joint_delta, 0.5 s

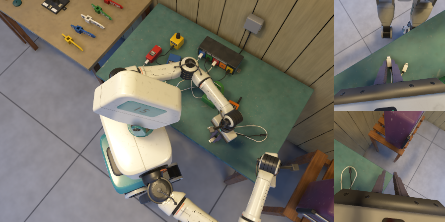R joints 93 60 -82 106 -105 95 77, 515 -349 919, 28 -18 -94, -55 -83 0, 28. L joints 81 -2 -88 76 -88 91 -92, 386 -86 796, -20 -3 -98, -18 98 1, 16. Torso joints 277. Base. Camera 80 -297 2095, 10 32 -94, 93 -37 -3

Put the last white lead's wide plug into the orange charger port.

L553507544497542541564484 B500500500
